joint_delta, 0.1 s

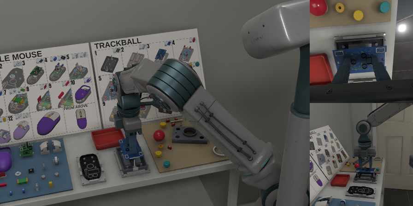R joints -53 41 -54 101 39 58 93, 552 129 891, -1 0 -100, -95 33 0, 42. Torso joints 452. Camera -543 784 1857, 70 -47 -54, -57 -82 -2

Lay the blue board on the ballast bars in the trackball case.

R500502501501502498502490
